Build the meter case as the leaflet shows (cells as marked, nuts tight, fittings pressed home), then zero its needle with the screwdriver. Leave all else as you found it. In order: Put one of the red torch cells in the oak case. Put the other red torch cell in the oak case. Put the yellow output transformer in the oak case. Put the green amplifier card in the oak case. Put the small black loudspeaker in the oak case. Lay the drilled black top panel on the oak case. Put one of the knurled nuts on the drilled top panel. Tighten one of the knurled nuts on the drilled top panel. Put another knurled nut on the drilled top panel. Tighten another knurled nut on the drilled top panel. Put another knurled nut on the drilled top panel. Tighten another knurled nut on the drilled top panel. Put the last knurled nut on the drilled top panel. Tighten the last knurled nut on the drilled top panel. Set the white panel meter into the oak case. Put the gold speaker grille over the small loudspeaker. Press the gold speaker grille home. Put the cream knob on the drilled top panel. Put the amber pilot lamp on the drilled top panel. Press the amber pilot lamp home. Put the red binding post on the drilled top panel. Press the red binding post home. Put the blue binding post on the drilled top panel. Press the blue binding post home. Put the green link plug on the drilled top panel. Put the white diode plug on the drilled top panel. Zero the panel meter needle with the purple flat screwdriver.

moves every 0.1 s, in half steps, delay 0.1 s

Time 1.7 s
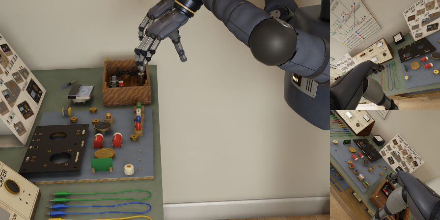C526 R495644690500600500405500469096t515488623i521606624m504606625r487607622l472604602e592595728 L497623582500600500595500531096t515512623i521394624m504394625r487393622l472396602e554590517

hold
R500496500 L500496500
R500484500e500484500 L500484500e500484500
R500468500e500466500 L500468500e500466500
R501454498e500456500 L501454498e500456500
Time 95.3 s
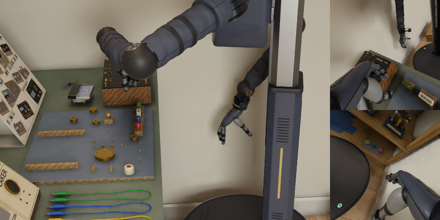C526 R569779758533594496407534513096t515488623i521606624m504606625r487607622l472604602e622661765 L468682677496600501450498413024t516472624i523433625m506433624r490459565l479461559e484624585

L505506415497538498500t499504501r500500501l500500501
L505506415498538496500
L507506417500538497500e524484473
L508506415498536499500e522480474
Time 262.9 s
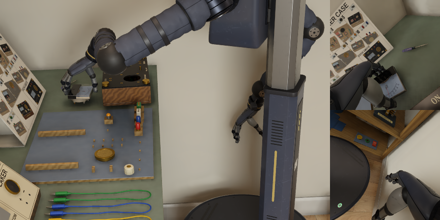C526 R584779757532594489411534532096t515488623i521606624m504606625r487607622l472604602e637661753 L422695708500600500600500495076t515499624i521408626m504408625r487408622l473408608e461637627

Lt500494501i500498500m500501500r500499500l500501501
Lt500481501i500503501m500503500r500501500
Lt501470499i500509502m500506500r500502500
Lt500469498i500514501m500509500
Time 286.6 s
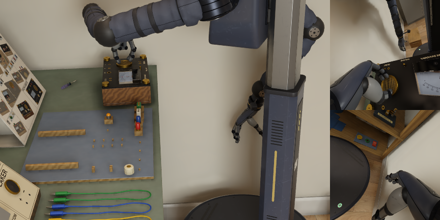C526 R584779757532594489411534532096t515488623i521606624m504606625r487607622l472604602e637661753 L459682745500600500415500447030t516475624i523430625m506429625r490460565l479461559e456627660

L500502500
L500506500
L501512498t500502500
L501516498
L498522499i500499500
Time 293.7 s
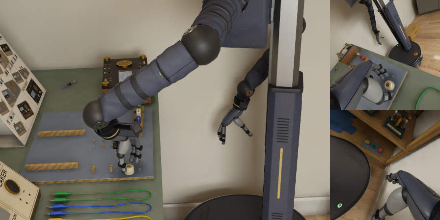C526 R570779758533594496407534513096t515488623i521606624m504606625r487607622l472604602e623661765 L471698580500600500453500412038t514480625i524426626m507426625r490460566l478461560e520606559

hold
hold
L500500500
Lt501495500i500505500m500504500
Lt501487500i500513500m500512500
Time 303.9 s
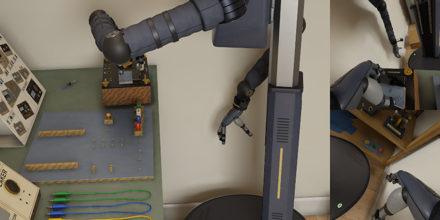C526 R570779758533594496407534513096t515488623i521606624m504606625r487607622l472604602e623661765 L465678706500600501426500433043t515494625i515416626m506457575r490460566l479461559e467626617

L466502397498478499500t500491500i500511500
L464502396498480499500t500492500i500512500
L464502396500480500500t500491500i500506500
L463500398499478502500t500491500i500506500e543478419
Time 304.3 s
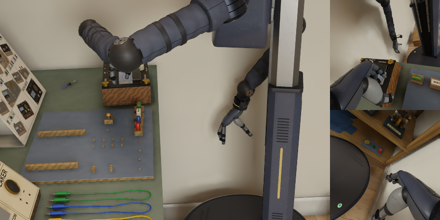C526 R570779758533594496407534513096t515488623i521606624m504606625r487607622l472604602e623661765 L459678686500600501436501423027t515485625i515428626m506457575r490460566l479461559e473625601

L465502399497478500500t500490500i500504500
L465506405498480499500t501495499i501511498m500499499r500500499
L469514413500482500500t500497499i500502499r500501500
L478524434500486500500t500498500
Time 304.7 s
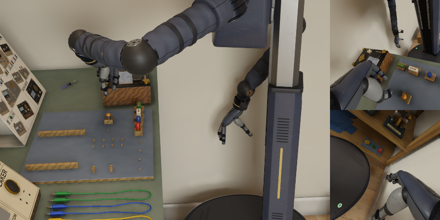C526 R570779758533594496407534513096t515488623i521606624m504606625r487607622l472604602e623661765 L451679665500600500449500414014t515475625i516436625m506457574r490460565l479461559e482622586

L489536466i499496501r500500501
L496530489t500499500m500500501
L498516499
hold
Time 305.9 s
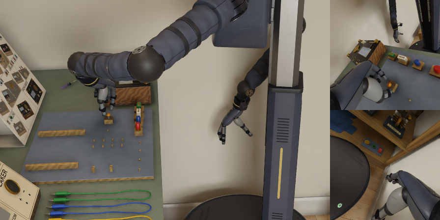C526 R570779758533594496407534513096t515488623i521606624m504606625r487607622l472604602e623661765 L450694658499600500454499411014t515474624i515433626m506456575r490460566l479461559e487625583

L503522500
hold
L500502500
hold
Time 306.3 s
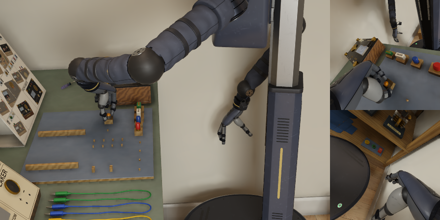C526 R570779758533594496407534513096t515488623i521606624m504606625r487607622l472604602e623661765 L450697658500600500453500411014t515474624i515433626m506456575r490460566l479461559e487627583

hold
Lt500495500i500506500
hold
Li501506500
Lt500496500i501507500
Lt500497499i501506498m500500499
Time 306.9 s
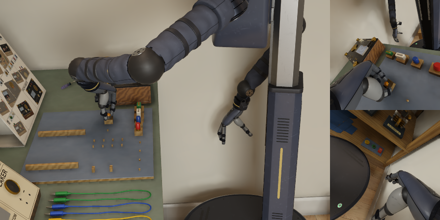C526 R570779758533594496407534513096t515488623i521606624m504606625r487607622l472604602e623661765 L450697658500600500453500411009t515470624i515437626m506456575r490460566l479461559e487627583

Lt501489496i502514495m500500497r500500497l500500498
Lt501483494i503520492
Lt502483494i504522491m500500497r500500497l501500497
L498484499i504522491m500500497r500500497
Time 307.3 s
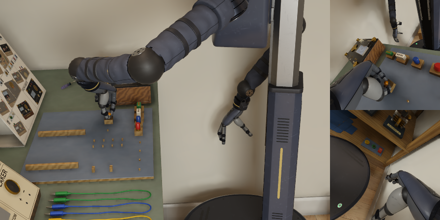C526 R570779758533594496407534513096t515488623i521606624m504606625r487607622l472604602e623661765 L450697659500600500453500411003t516465623i515438626m506456572r490460564l479461558e487627584

L498456499t501485495i504523491m500500497r500500497l501499497
L498432509t501484494i503520492m500500497r500500497
L499426524m500500497r500500497l500500498
L496434550t501482493m500500497r500500497l500500498
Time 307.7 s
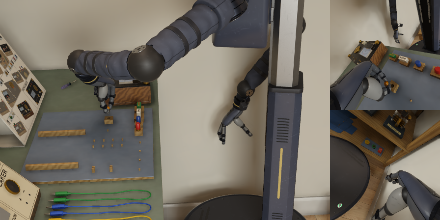C526 R570779758533594496407534513096t515488623i521606624m504606625r487607622l472604602e623661765 L450687660499600500454500411003t516466623i516441625m506456569r490460561l479460554e486623583

L495450578e461490540
L495466595t502482493i503518493m500500497r500499498l500499498
L492482601
L493492603
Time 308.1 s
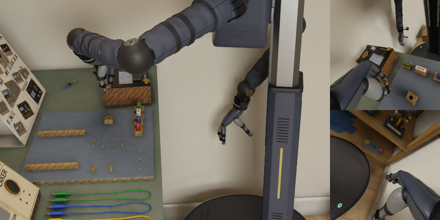C526 R570779758533594496407534513096t515488623i521606624m504606625r487607622l472604602e623661765 L449678674500600500453500412003t515466623i516441625m506456566r490460558l479460553e479622590

L494492605m500499498r499499499l500499499
L493492603e460502583
L493494603e464496586
L493494603r500499499
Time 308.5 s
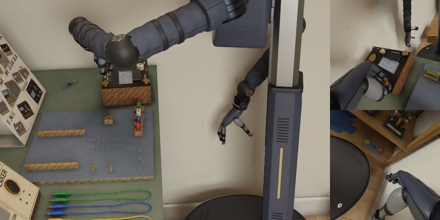C526 R570779758533594496407534513096t515488623i521606624m504606625r487607622l472604602e623661765 L447676696500600499453500412003t516466623i516441625m506455563r490459557l478459551e470624608

L496494603
L495496598
L495508588
L496520563
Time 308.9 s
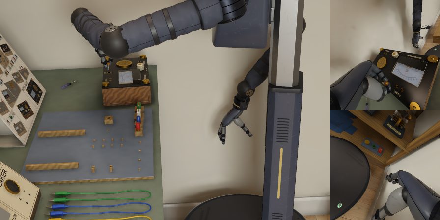C526 R570779758533594496407534513096t515488623i521606624m504606625r487607622l472604602e623661765 L446675719500600499453500412003t516466623i516441625m506454563r490458556l478459551e464624628

L498532532
L498528509
L500514500e500502503
Le498494499
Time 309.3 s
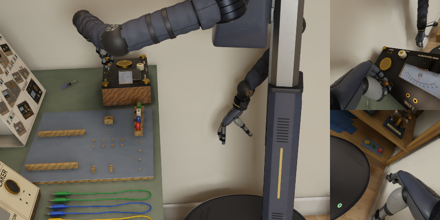C526 R570779758533594496407534513096t515488623i521606624m504606625r487607622l472604602e623661765 L445681727500600499453500411003t516466623i516441625m506454563r490458556l478459551e464627637

hold
hold
L500504500506500502500
L502508501511500506500
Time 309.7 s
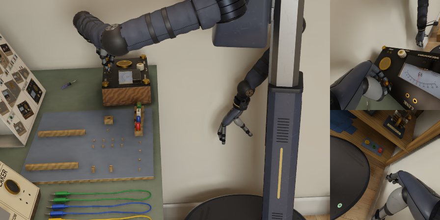C526 R570779758533594496407534513096t515488623i521606624m504606625r487607622l472604602e623661765 L445681727500600500453500412003t516466623i516441625m506454563r490458556l478459551e464627637

L503510500
L501506498
L500506500
L500508500
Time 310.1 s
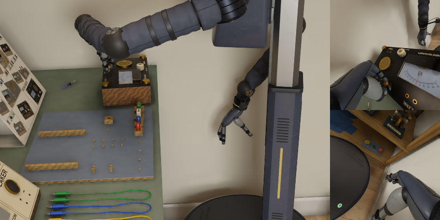C526 R570779758533594496407534513096t515488623i521606624m504606625r487607622l472604602e623661765 L446683728497600504453503412003t516466623i516441625m506454563r490458556l478459551e465628634

hold
hold
L500500500
hold
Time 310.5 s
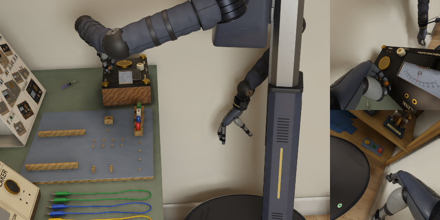C526 R570779758533594496407534513096t515488623i521606624m504606625r487607622l472604602e623661765 L446684728497600504453503412003t516465623i516441625m506454563r490458556l478459551e465629635

hold
L500504500
L500506500t503482493r500499499
hold
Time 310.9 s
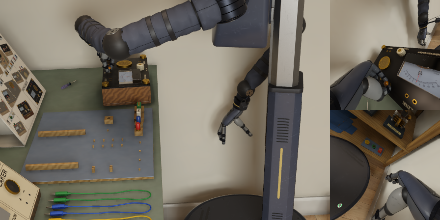C526 R570779758533594496407534513096t515488623i521606624m504606625r487607622l472604602e623661765 L445684728497600504453503412003t516465623i516441625m506454563r490458556l478459551e465629635

hold
hold
Lt501491497i501509497
Lt499500500i500501500
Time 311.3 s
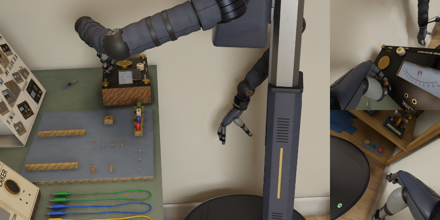C526 R570779758533594496407534513096t515488623i521606624m504606625r487607622l472604602e623661765 L445684728497600504453503412003t516466623i516441625m506454563r490457556l478459551e465629635

Lt500501500i500498500
Lt500502500i500497500
hold
hold
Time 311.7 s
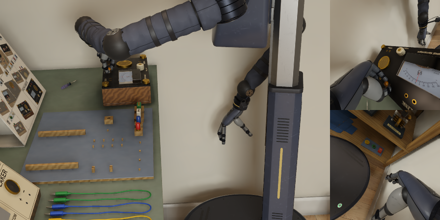C526 R570779758533594496407534513096t515488623i521606624m504606625r487607622l472604602e623661765 L446684728497600504453503412007t516468623i516438625m506454563r490457556l478459551e465629635

hold
hold
L500492500
L500478500
L500474500t500501500i500499500m500501503r500502502l500501501
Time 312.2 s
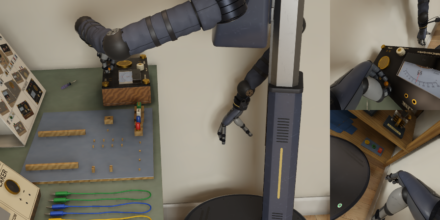C526 R570779758533594496407534513096t515488623i521606624m504606625r487607622l472604602e623661765 L446683728497600504453503412007t516468623i516437625m506454563r490457556l478459551e465629635

Lt500502501r500501503l500501503
Li499499500m500501507r500502507l501503504
Lt499502501i499499500m500500505l501501506
L500500500m500499504l500500504
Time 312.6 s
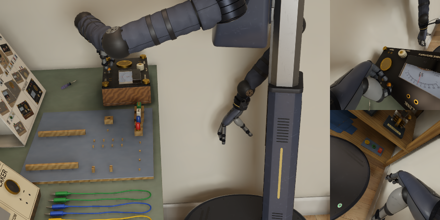C526 R570779758533594496407534513096t515488623i521606624m504606625r487607622l472604602e623661765 L446681728497600504453502412009t516470624i516436625m507456567r490459559l478460553e465628634

L500500500498500499500t499495500i500504500m500500505r500500505l500500504
L500498500494500495500t500495500l500500503
L497498500491500495500t500495500i500505500
L497500500t500496500i500505500
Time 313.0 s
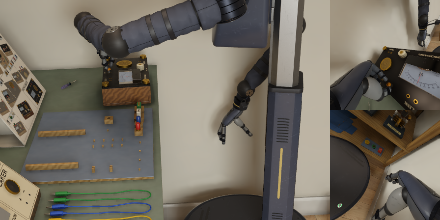C526 R570779758533594496407534513096t515488623i521606624m504606625r487607622l472604602e623661765 L446680728499600501453501412004t515467624i515439625m507456574r490460566l479461559e464627637

L500502500498500499500t500496500i501505500
Lt500499499i500502499
Lt501492497i502508497m500500499r500500498l500500499
L500502500t500498499i500503499m500501500r500500499
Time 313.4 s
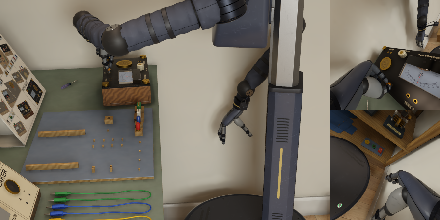C526 R570779758533594496407534513096t515488623i521606624m504606625r487607622l472604602e623661765 L445681728500600500453500412000t515463624i516443625m507456574r490459566l478461560e464627637

L500506500t501491498i502509498m500501498r500500498l500500498
L500512500t501486495i502514495m500500497r500500497l501500497
L500518500t501489496i502510496m500500497
L500524497t500497499i500502499m500500497r500500497l501499497
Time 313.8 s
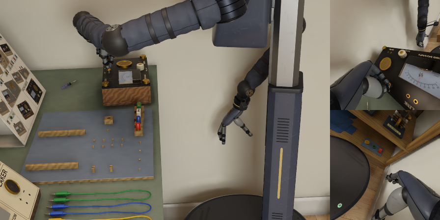C526 R570779758533594496407533513096t515488623i521606624m504606625r487607622l472604602e623661765 L445681728500600500453500412000t515459623i517448624m507457572r490459564l478461558e464627637

L498526496t500498499m500500497r500500497
Lm500500497l500499498
Lr500499499
Lt501498500m499500500l500500501
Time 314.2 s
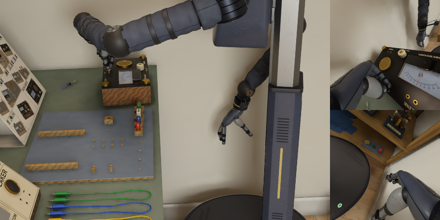C526 R570779758533594496407533513096t515488623i521606624m504606625r487607622l472604602e623661765 L446682728500600501453501411000t515459622i517448624m507456568r490459560l479460554e465628637

Lm500500501r500500501
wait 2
Lt500499500i500501500m500500501
Lt500505501i499495501m500500502r500500502l500500501
Lt500511501i499489501r500501503l500501503
Lt500513502i498486502m500500502l500502503
Lt500514502i498486501m500500502r500500502l500501503
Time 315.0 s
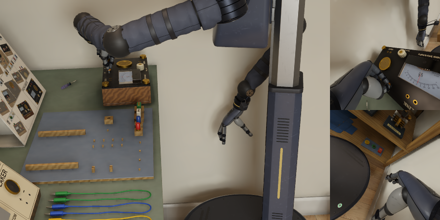C526 R570779758533594496407533513096t515488623i521606624m504606625r487607622l472604602e623661765 L446683728500600500453500412000t515464623i516443624m507456571r491460563l479460557e465629637

Li499491500m500500502r500500502
Lt500502500i499495500m499500502
Lm499500502
Lt500498500i500499500
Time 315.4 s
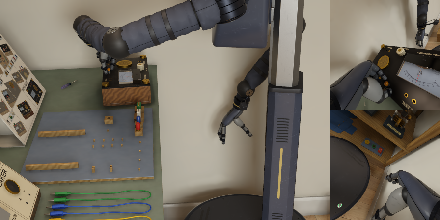C526 R570779758533594496407534513096t515488623i521606624m504606625r487607622l472604602e623661765 L445685728500600500453500412015t515474624i515431625m507456573r491460565l478461560e465629637

Lt501493499i501504499m501500500r499500499l501500499
L501488493t501488497i502510498m500500497r499500497l501500497
L506464479500502500500t501483495i502516496r500500497
L516458454500504500500t501487496m500500497r500500497e495476448
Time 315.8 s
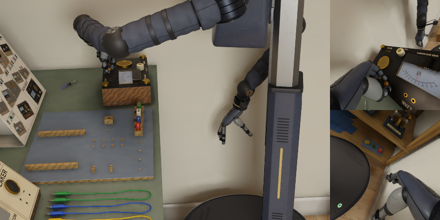C526 R570779758533594496407534513096t515488623i521606624m504606625r487607622l472604602e623661765 L446683727500600500453500412003t516465623i516437624m506456572r490460564l479461558e465629637

L525476423500506500500t499510502i498494502m500500502r500500502l500500502e503482418
L531494402500508500500t499515504r500500502l500500502
L533500396501510498500r500499503
L534502397500510497500m500500502l500500501
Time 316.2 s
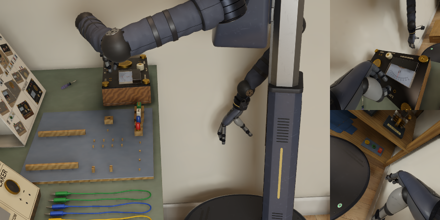C526 R570779758533594496407534513096t515488623i521606624m504606625r487607622l472604602e623661765 L452678707499600500448500414010t515471624i515435625m506456573r490460565l479461559e467626616

L535504400498508499500i500498500r500500501
L535502400498508499500
L534502397498508499500e542486414
L532502398500508500500e547482417
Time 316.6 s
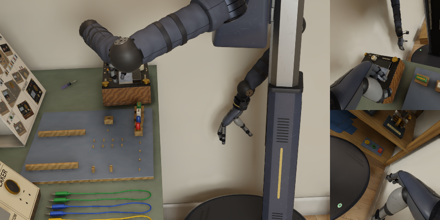C526 R570779758533594496407534513096t515488623i521606624m504606625r487607622l472604602e623661765 L459678688500600500444500417013t515473624i515434625m506457575r490460566l479461559e473625601

L533504399501510498500e552480421
L533504399500510497500e556480425
L533502399498508499500
L533502399498508499500
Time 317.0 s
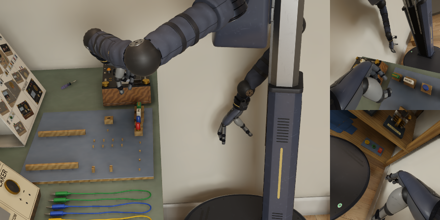C526 R570779758533594496407534513096t515488623i521606624m504606625r487607622l472604602e623661765 L467679663499600500438500422013t515473624i515434625m506457575r490460566l479461559e488620579

L535502400498508499500
L531504405498508499500
L528504413500508500500
L521508430500506500500
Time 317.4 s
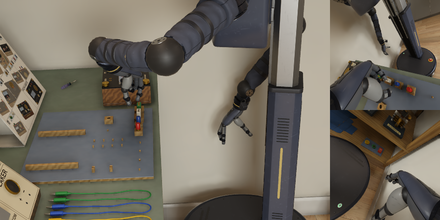C526 R570779758533594496407534513096t515488623i521606624m504606625r487607622l472604602e623661765 L473680645500600500434500425013t515473624i515434625m506457575r490460566l479461559e499616570

L516518454498504499500
L508520476
hold
hold
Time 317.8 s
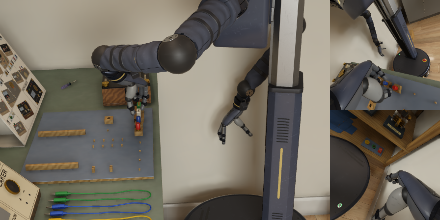C526 R570779758533594496407534513096t515488623i521606624m504606625r487607622l472604602e623661765 L476683636500600500432500427013t515473624i515434625m506457575r490460566l479461559e507613565

hold
hold
L498522499
L497544498
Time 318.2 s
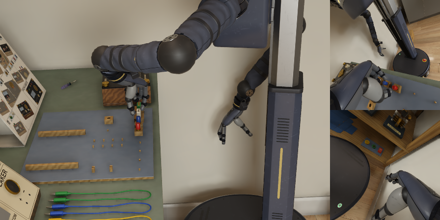C526 R570779758533594496407533513096t515488623i521606624m504606625r487607622l472604602e623661765 L476684636500600500432500427013t515473624i515434625m506457575r490460566l479461559e506613565

L498548499
L498540499
L500532500
L500526500
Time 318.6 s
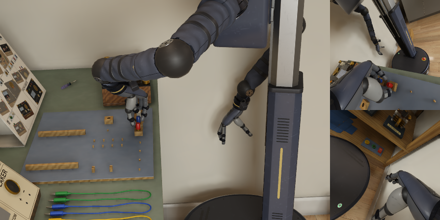C526 R570779758533594496407534513096t515488623i521606624m504606625r487607622l472604602e623661765 L475693636500600500432500427013t515473624i515434625m506457575r490460566l479461559e505616566

L500516500
L500506500
hold
hold
Lt500495500i500504500
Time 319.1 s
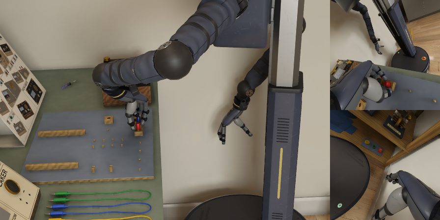C526 R570779758533594496407534513096t515488623i521606624m504606625r487607622l472604602e623661765 L475695636500600500432500427013t515473624i515434625m506457575r490460566l479461559e504617567

hold
Lt500495500
Lt500496500i500504500
Lt500496500i500504500
Lt500496500
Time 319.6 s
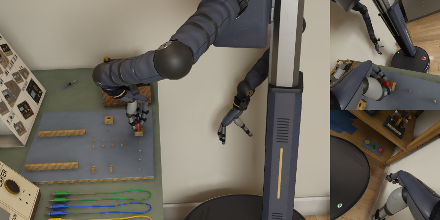C526 R570779758533594496407534513096t515488623i521606624m504606625r487607622l472604602e623661765 L475695636500600500432500427005t515468624i515438625m506457574r490460566l479461559e504617567

Lt500498500
Lt500495498i501506498m500500499
Lt501488496i502512496m500500497r500500497l501500498
Lt502484494i503516494
L499484502m500500497r500500497l501499497
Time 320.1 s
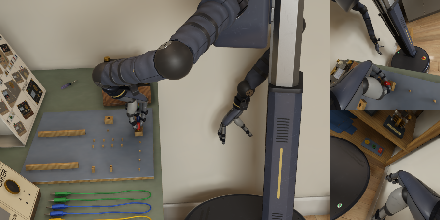C526 R570779758533594496407534513096t515488623i521606624m504606625r487607622l472604602e623661765 L475695636500600500432500427001t515465624i516441625m506456573r490460564l479461558e504617567

L498456506t502484494i503515494m500500497r500500497l501500497
L494436521i502516494m500500497r500500497
L487432546500498500500m500500497r500500497l500500498e477486510
L480446571500496500500m500500497r500500497l500500498e458502525
